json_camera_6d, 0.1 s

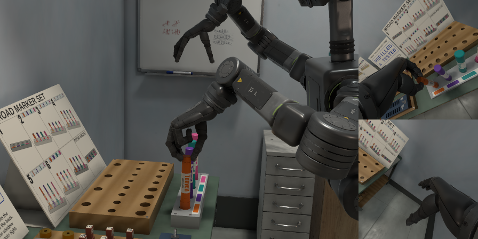R 52 -204 1591, -2 97 24, -100 -4 7, 96, tips 15 -12 123, 21 106 124, 4 106 125, -13 107 122, -28 104 102. L 19 85 1120, -4 98 21, 99 7 -12, 14, tips 14 -32 124, 24 -60 124, 7 -61 125, -10 -43 56, -22 -42 51. Base. Camera 481, 3 -97 -24
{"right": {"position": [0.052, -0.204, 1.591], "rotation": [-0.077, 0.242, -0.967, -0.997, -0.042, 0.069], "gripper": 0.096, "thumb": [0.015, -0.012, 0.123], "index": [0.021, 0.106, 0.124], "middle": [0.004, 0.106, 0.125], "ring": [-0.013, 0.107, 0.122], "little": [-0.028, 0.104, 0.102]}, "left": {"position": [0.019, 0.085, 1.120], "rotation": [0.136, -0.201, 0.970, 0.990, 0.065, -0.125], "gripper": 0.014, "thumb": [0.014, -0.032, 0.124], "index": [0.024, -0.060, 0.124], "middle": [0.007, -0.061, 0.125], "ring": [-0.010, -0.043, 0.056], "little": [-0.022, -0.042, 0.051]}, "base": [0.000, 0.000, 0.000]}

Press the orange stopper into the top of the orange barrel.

{"right": {"position": [0.052, -0.204, 1.591], "rotation": [-0.077, 0.241, -0.967, -0.997, -0.043, 0.069], "gripper": 0.096, "thumb": [0.015, -0.012, 0.123], "index": [0.021, 0.106, 0.124], "middle": [0.004, 0.106, 0.125], "ring": [-0.013, 0.107, 0.122], "little": [-0.028, 0.104, 0.102]}, "left": {"position": [0.019, 0.090, 1.122], "rotation": [0.136, -0.201, 0.970, 0.990, 0.063, -0.126], "gripper": 0.000, "thumb": [0.015, -0.052, 0.118], "index": [0.023, -0.053, 0.123], "middle": [0.006, -0.051, 0.120], "ring": [-0.011, -0.043, 0.056], "little": [-0.022, -0.042, 0.051]}, "base": [0.000, 0.000, 0.000]}
